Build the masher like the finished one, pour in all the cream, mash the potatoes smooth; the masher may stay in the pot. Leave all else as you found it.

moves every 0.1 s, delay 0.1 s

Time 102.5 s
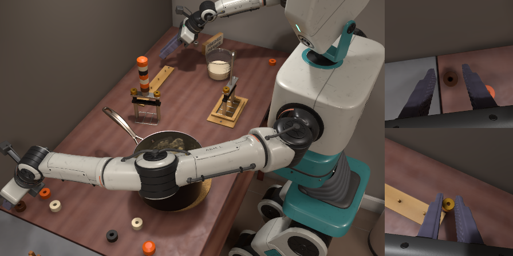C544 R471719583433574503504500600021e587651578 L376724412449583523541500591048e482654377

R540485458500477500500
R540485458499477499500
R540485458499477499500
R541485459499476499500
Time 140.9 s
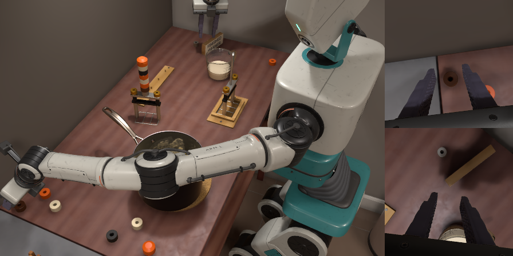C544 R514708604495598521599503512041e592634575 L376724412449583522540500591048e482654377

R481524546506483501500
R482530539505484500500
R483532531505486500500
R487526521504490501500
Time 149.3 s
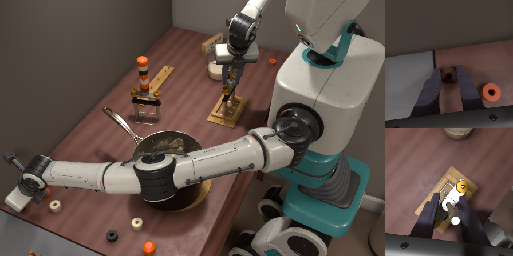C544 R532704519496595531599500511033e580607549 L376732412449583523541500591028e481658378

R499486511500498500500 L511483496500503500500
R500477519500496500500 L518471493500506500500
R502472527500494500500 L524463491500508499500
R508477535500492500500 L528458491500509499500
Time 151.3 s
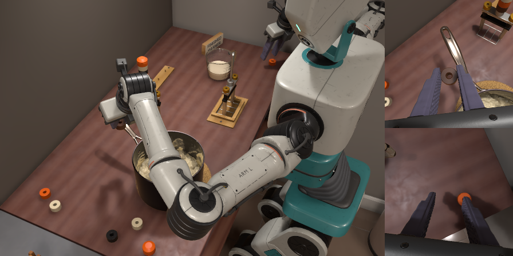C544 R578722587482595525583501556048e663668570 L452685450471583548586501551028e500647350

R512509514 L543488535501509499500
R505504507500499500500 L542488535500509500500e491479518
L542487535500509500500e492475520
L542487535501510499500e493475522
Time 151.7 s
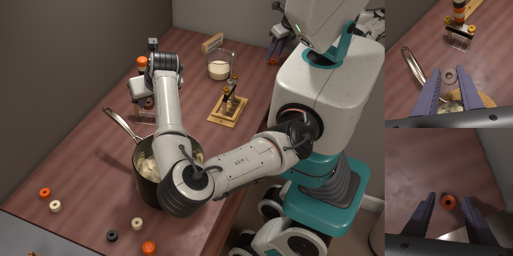C544 R583726592482595525581500559048e669673565 L470680466477583551592501539028e497640357

R500500500 L542487535501510499500
L542487535500509500500
L543488534500509500500
L543488534501509499500
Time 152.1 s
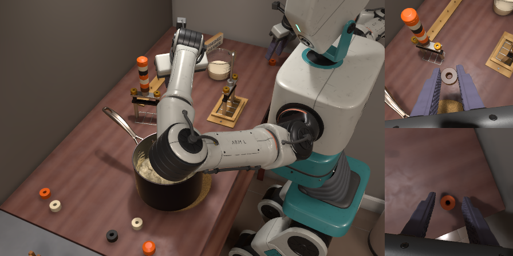C544 R583726592482595525581500559048e669673565 L489674481485583553597501526028e493628368

L543487534501509499500e499475534
L543487535500510500500e502474536
Re500496501 L543487535501510500500e503477538
L542488534501509500500
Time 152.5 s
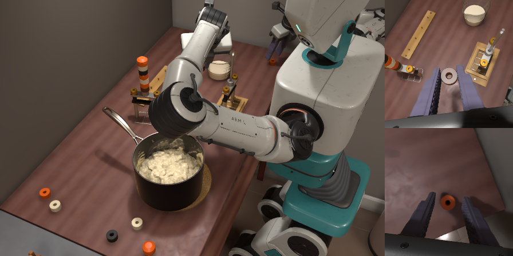C544 R583726592482595525581500559048e669673565 L508669496493583555599501512028e493617384

L541487533501509500500
L540490532500509499500
L536494529500508499500
L523504519501507500500
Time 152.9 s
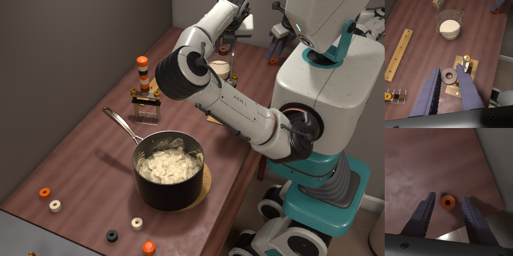C544 R583726592482595525581500559048e669672565 L526664510500583555600500499028e495609401

L511511508501505500500
L503509501
L500504500
hold
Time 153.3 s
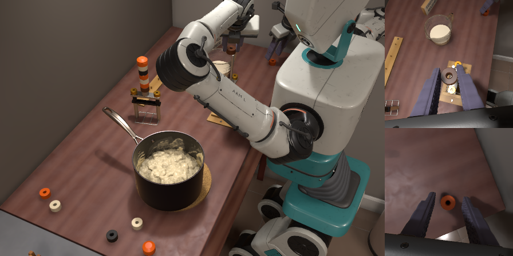C544 R583726592482595525581500559048e669672565 L530667513504583556600500493028e495609408

hold
L503501506
L506503513e506495513
L507506514
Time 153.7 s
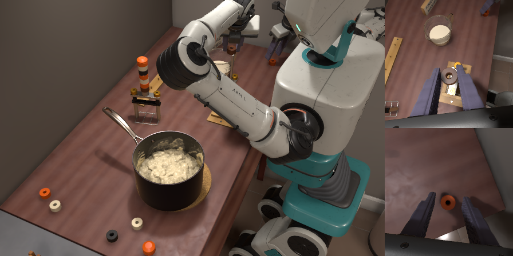C544 R583726592482595525581500559048e669672565 L531668515504583556600500493028e495609409

L506506511
L503507505
L500509502
L500514500
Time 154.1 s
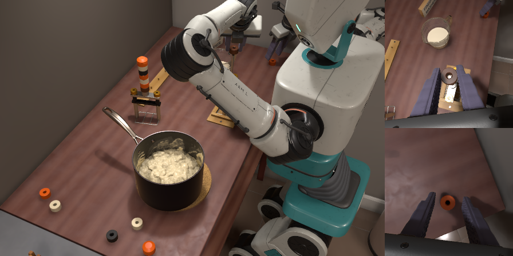C544 R583726592482595525581500559048e669672565 L533671519503583556600500494028e497608414

L500521500
L500531500
R500501500 L500540500
R500508500 L500542500e498505511
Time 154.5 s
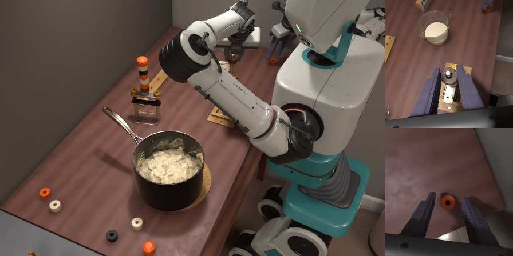C544 R583726592482595525581500559048e669672565 L533682519503583556600500493028e496610416

R500515500 L500539500e498505511
R500517500 L500530500e498505510
R500516500e501493500 L500520500e499503507
R500510500 L500510500e500501504
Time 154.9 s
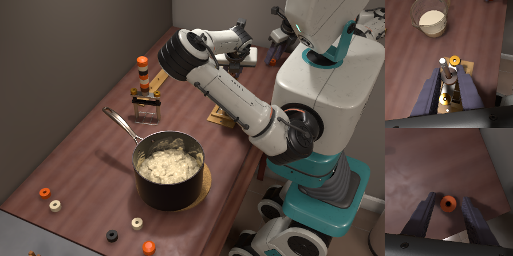C544 R583731592482595525581500559048e669672564 L533696519504583556600500493028e495612421

Le500500501
hold
R500500500500500500460 L500500500500501500512
R500500500500500500460
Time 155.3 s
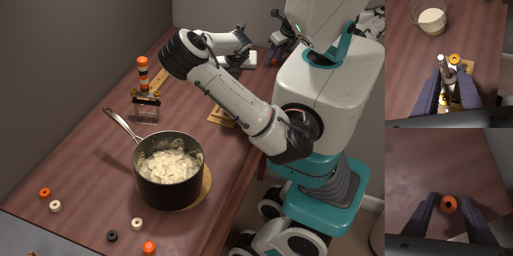C544 R583733592482595525581500559048e669671564 L533699519504583556600500493028e495613422

R500500500500500500460
L500499500
R500500500500500500471
hold
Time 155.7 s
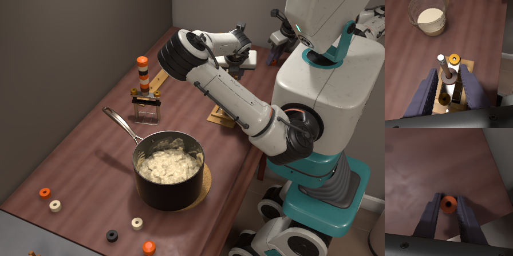C544 R583733592482595525581500559029e669671564 L533698519504583556600500493040e495613422

hold
hold
R500490500 L499496492
R499480498 L498492482
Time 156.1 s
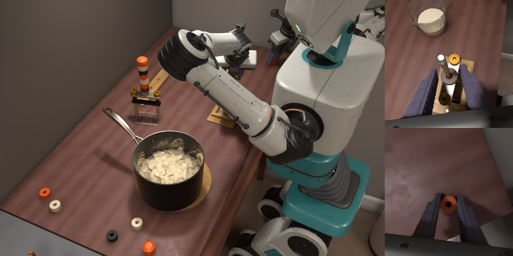C544 R583733592482595525581500559029e669671564 L533698519504583556600500493040e495613422

R495469490 L495488469
R489462482 L490486460499500500508
R483463472 L482489455498499500500e494505445
R478468464 L476493453498500500500e495513441
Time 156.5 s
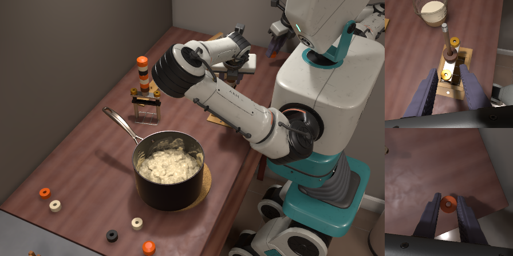C544 R580719587481595525581500559029e667669567 L530693505504583555600500493040e493613408

R476472461 L473497453498500500500e496522438
R475472460 L470498454498500500500e500528439
R475472460 L469499454498500500500e505532440
R475472459 L470499454498500500500
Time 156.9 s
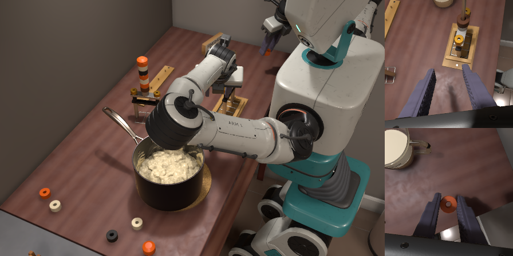C544 R569706570482595525581500559029e653657576 L518691485504584554600500493048e491621381

R475472459e454456508 L470499454498500501500
R475473460e453455502 L470499453497500501500
R475472460e453456496 L470499453
R475472460e454458490 L470499454498500500500
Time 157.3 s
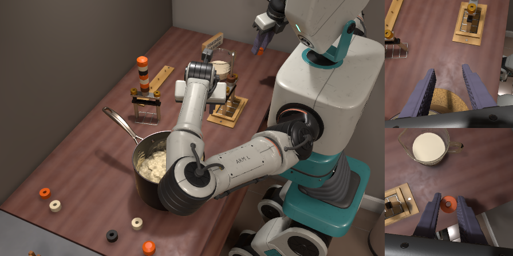C544 R558694552482595525581499559029e633638580 L505690465503585552600500493048e497638357

R475472460e456461485 L470499454498500500500
R476472460e458464481 L469498454497500500500
R476472460e460467477 L469498454
R475473461e463470473 L469498453
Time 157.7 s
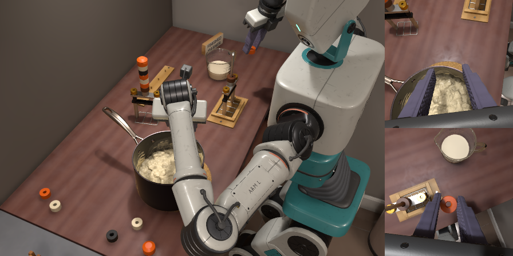C544 R548681535482595525581500559029e613620574 L492689445504586551600500493048e507655343

R476474462 L470499453498499500500
R479476465 L470499454497499500500
R484481474 L469498454
R489488483 L469499454497500500500
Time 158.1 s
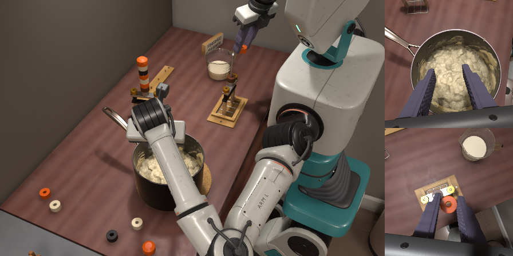C544 R538670519482595525581500559029e598609562 L479688425504587549600500493048e515665338

R495494492 L470502454
L471508455497500501500e504508499
R500500500 L475522461
L480536470497500500500
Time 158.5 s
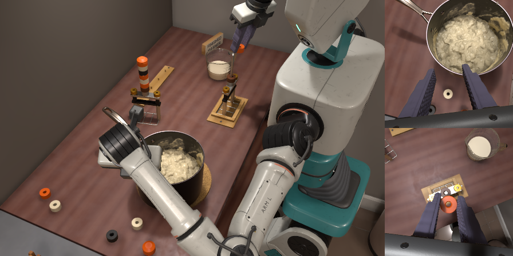C544 R536668516482595525581500559029e595606558 L467691406503588547600500493048e517669337

L488548482
L494551492498499501500e514514496
L498551497498499501500e513514497
L499546499e510510498
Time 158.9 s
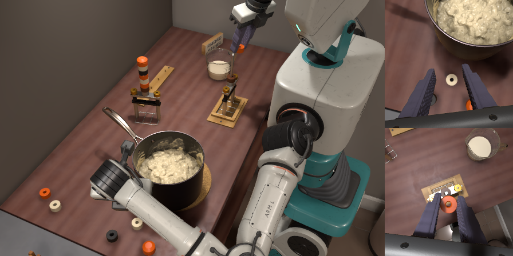C544 R536668516482595525581500559029e594606558 L463708400504589545600500493048e522674335

L500535500499500501500e506506499
L500523500
L500511500
hold
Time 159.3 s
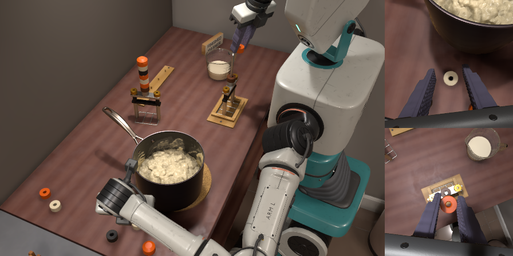C544 R536668516482595525581500559029e594606558 L463725400503590544600500493048e526677335

hold
hold
R494502505
R488505508
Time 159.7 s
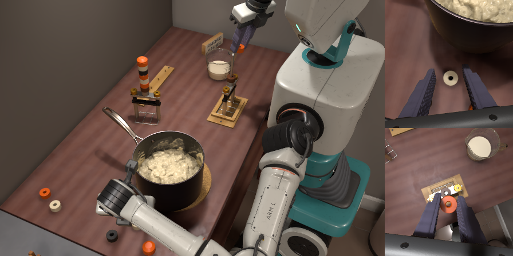C544 R536668516482595525581500559029e595606558 L462725400503590544600500493048e526677335

R489507508
R494507504
R498509501
R499512500
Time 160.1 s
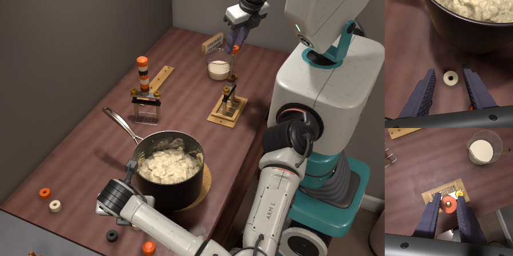C544 R532671519482595525581500559029e593608559 L462725400503590544600500493048e526677335

R500521500
R500531500 L500502500
R500539500 L500509499
R500541500e490510503 L500515499
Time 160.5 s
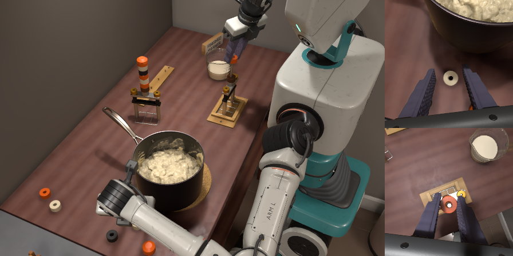C544 R532682519482595525581500559029e590611561 L462726400503590544600501493048e526677335

R500533500 L500518499e501493498
R500522500 L500516500e499488498
R500511500 L500509500499500500500
L500503500
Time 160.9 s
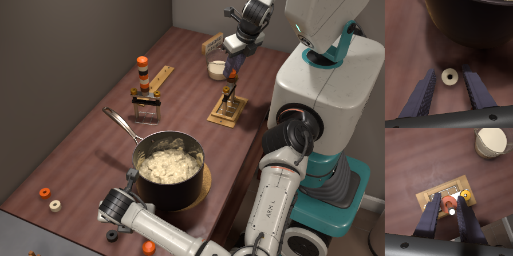C544 R532695519482595525581500559029e587615562 L462733399503590544600500493048e527675334

hold
R501499500500500500511 L500500500500500500460
L500500500500500500460
L500500500500500500460
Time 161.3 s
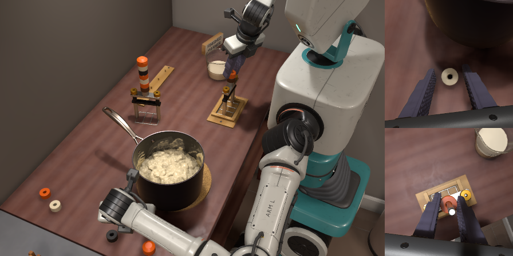C544 R532695519482595525581500559029e586615562 L462733399503590543600500493048e526674334

hold
L500500500500500500472
hold
hold
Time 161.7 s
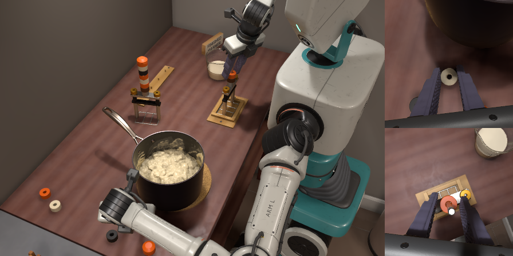C544 R532695519482595525581500559040e586615562 L462733399503590543600500493028e526674334

hold
hold
hold
hold
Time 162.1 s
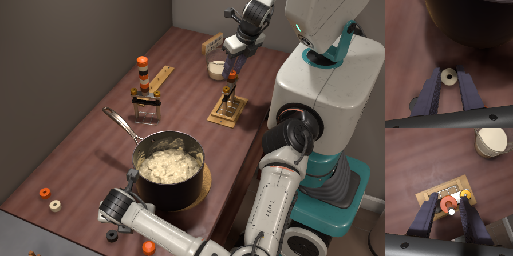C544 R532695519482595525581500559040e586615562 L462733399503590543600500493028e526674334

R495496506501499500500 L500490500
R490492515502499501500 L500478500
R488488527503498503500 L501464501
R490485537503496504500 L501454501e493496502
